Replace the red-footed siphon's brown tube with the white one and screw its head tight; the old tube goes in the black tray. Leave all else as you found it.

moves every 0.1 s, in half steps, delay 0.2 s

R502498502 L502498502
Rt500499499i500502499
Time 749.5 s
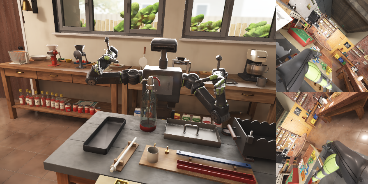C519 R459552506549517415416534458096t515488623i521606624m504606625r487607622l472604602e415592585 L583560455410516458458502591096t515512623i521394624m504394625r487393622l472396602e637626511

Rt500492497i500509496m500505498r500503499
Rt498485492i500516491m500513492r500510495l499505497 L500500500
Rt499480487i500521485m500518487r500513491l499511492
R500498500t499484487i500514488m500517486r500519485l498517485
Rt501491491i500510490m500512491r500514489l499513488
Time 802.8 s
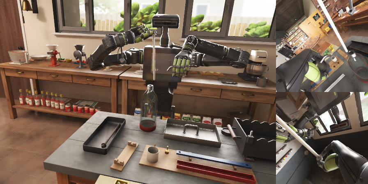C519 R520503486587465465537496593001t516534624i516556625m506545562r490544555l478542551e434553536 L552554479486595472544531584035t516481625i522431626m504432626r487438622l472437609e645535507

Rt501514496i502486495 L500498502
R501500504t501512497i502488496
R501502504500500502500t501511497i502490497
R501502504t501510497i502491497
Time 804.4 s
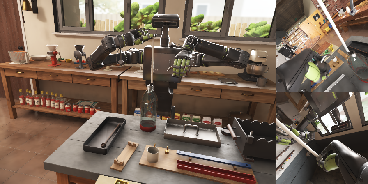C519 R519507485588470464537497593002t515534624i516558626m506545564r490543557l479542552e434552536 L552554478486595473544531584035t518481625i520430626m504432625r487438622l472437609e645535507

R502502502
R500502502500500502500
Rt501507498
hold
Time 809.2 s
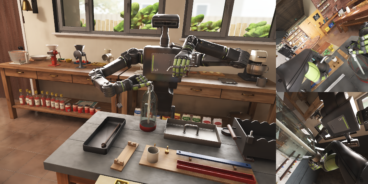C519 R519568485589473464537497593002t515533624i516557625m506545564r490543557l479542552e433578546 L552554478486595473544531584035t515481625i522431626m505431625r487438622l472437609e645535507

Rt502511497i501491497
Rt503513496i502490496m500500499
Rt503515496i502489496l500500499
R500500500t503517495i502487496r499501499
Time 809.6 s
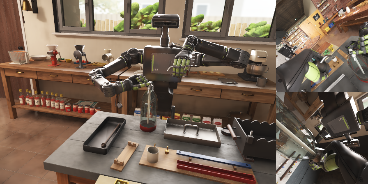C519 R519568485589473464537497593003t514533624i516556625m506545564r490543557l479542552e433578546 L552554478486595473544531584035t515481625i522431626m505431625r487438622l472437609e645535507

R502500498t504517494i502487495 Lt504462487m500513495
R502500498i503486494
hold
Ri502486495
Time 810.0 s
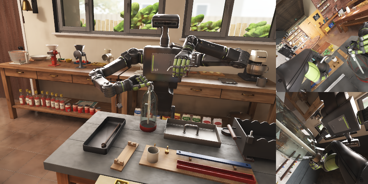C519 R519568485589473463537497593002t515534624i516556625m506545563r490543556l478542551e434578546 L552554478486595473544531584035t515481625i522431626m504431625r487438622l472437609e645535507

hold
Rt503515495i501487495
R501500504t502507498i501493498
R501496504t501500500i501500500
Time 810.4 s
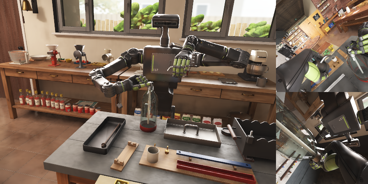C519 R519568484589473464537497593001t515534624i517556625m506545563r490543556l478542551e434578546 L552554478486595473544531584035t515481625i522431626m504431625r487438622l472437609e645535507

R501494504t501498500i501503500
R501494504t500497500i500505500
R501494504t500490500i499513500m500499503r500498502l500499502
Rt501477499i499523500m500500504r500499503l500499503
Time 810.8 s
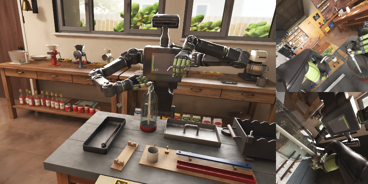C519 R519568484589474464537497593006t515530625i517558625m506545563r490543556l478542551e434578546 L552554478486595473544531584035t515481625i522431626m504431625r487438622l472437609e645535507

R493498507t501476499i499521500m500500506r500498507l501497504 Lt505462487
R483502510t500488500i499513500m500500506r500500505l501499505
R464506517502500498500t499499500m500500506r500500502
R443510526508500497500m500499504r500500502l500500503
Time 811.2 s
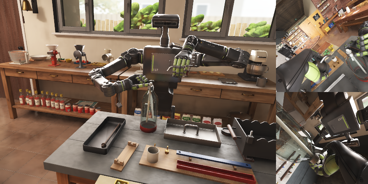C519 R518568485589474464537497593041t516507624i516581626m506544568r490541561l478539555e433577546 L552554478486595473544531584035t516481625i522431626m504432625r487438622l472437609e645535507

R441510527519500493500t500502500m500499503r500500502
R453506523530498486500l500500502e482498531
R468502517544496480500r500500502l501500501
R483496510551498477500
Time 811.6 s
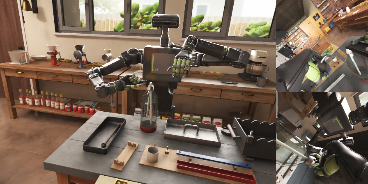C519 R507570490588474461537486592039t515509624i515584626m506543574r490541564l478539558e429577553 L552554478486595473544531584035t516481625i522431626m504432625r487438622l472437609e645535507

R491496509555498474500r500499501
R491496509557498474500
R491496507557498474500
R491496507557498474500
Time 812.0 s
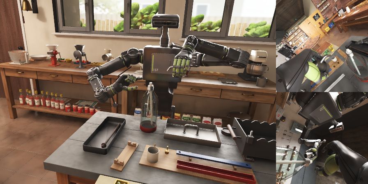C519 R502570491585476453529446579039t515509624i515584626m506543574r490541566l479539559e426579559 L552554478486595473544531584035t516481625i522431626m504432625r487438622l472437609e645535507

R491498507555496474500
R491500507555498476500
R493502507557498476500e485488534
R493502509557498474500e484484533
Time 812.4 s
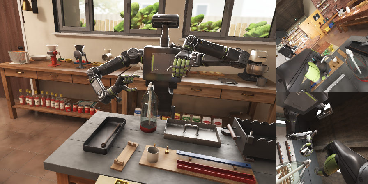C519 R500570492582481446515417553039t515509624i515584626m506543574r490541566l479539559e424580567 L552554478486595473544531584035t516481625i522431626m504432625r487438622l472437609e645535507

R495504509555498474500
R495506507555498476500
R493508505557498476500
R495510507557498476500
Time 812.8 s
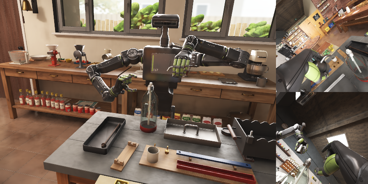C519 R498571493581492441495400508039t515509624i515584626m506543574r490541566l479539559e421577574 L552554478486595473544531584035t516481625i522431626m504432625r487438622l472437609e645535507

R495512507557498474500
R495514505555498474500
R497518505555498476500
R497520505557498476500
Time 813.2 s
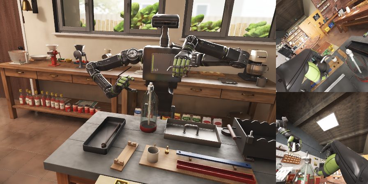C519 R497575494581502442477409465039t515509624i515584626m506543574r490541566l479539559e418573582 L552554478486595473544531584035t516481625i522431626m504432625r487438622l472437609e645535507

R499522504557498476500
R499524504557498476500
R499528504557498476500
R498532502555498476500 Lt502462487
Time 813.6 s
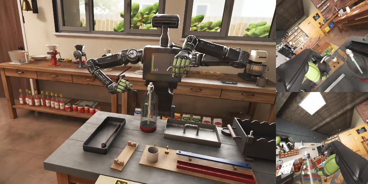C519 R496580494584511446464438430039t515509624i515584626m506543574r490541566l479539559e417568587 L552554478486595473544531584035t516481625i522431626m504432625r487438622l472437609e645535507

R500536502555498476500
R500536502553498478500
R503530504544498482500
R502522502531500488500
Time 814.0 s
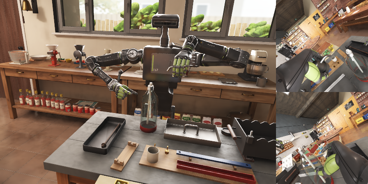C519 R496588495587516454458479412039t515509624i515584626m506543574r490541566l479539559e416564589 L552554478486595473544531584035t515481625i522431626m504432625r487438622l472437609e645536507

R500514502515500494500
R500504502506500497500
hold
hold
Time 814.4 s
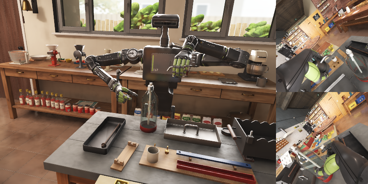C519 R496593495589517458458500409039t515509624i515584626m506543574r490541566l479539559e415563589 L552554478486595473544531584035t515481625i522431626m504432625r487438622l472437609e645536507

hold
hold
hold
hold
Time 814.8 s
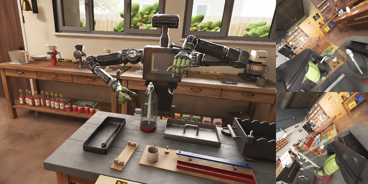C519 R496593495589517458457501409039t515509624i515584626m506543574r490541566l479539559e415562589 L552554478486595473544531584035t515481625i522431626m504432625r487438622l472437609e645535507

R500498502
hold
hold
hold
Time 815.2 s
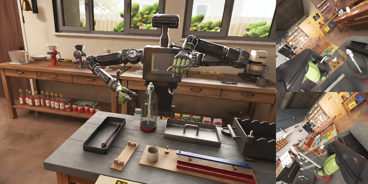C519 R496593495589517458457501410039t515509624i515584626m506543574r490541566l479539559e415562589 L552554478486595473544531584035t515481625i522431626m504432625r487438622l472437609e645535507

Ri500501499
Rt500492500i500511498m499502507r500500503
Rt499477497i502527493m498518528r499504521l501497507
Rt499465490i504533489m497554540r496532545l498511534
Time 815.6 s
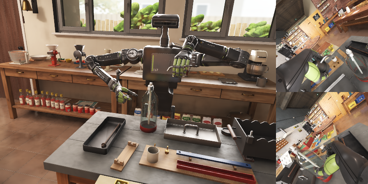C519 R496593495589517458457501410040t515509624i515585625m506543575r490540566l479539559e415562589 L552554478486595473544531584035t515481625i522431626m504432625r487438622l472437609e645535507

Rt499466484i505529486m498575525r496572540l493549544
Rt500477485i504520488m500567502r498582514l490585514
Rt501490491r501550495l492570491 Lt504462487
Rr502518493l498533482
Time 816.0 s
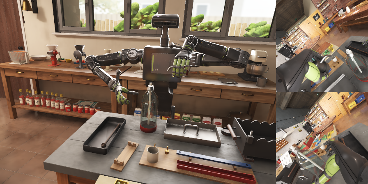C519 R496593495589517458457501410096t514472614i520622612m503607616r486592616l474569605e415562589 L552554478486595473544531584035t515481625i522431626m504432625r487438622l472437609e645535507

Rt501499498r501509495l500509490
R502498500t500501501i500498502m500498502r500502500l502501499
R511504490500496500500t500508508i500489510m500488510r500490508l502492508 L490498503502500500500
R525514478498492500500t500511509i500488510r500489509l502492508 L476500503506502497500
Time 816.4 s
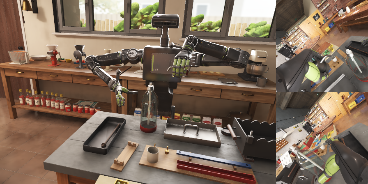C519 R496593495589517458457501410096t515465607i521629607m504630608r487628606l470622586e415562589 L552554478486595473544531584035t515481625i522431626m504432625r487438622l472437609e645535507

R547522463498490500500t500511508i500488509m500488509r500491507l501495505e514548445 L450506503513504492500
R566528450500488500500t500508505i500493504m500495504l500496503 L424510503519506489500
R578524453t500505503m500497503 L402514504522508487500
R582518464500498500500t500501500i500495502m500498500r500499501 L396516505524508486500
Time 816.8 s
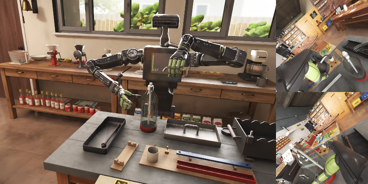C519 R503597489592517464463500407096t515476617i521616619m504616620r487617616l472615594e417569583 L544556479489597480547523585035t515481625i522431626m504432625r487438622l472437609e638534503

R574512477t500492495i499500500m500499500 L408516507521506489500
R555508486t500498499i500501500 L430518508515504492500
R533502493t500508503i500498501m500498501 L458518506509504495500
Rt500502500i500501499m499500500 L482514505506502497500e479504497
